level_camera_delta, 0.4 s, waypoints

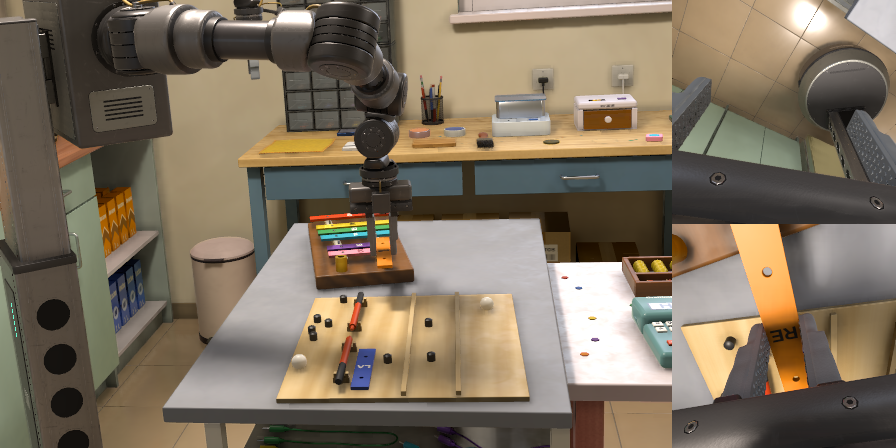R 53 519 1672, 0 100 0, 100 0 -2, 25. L -217 258 2341, 0 100 0, 13 0 -99, 110. Base. Camera 1413, -2 27 96, 100 7 0

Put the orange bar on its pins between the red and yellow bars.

R483493613500441500494 L500500500 B500500500
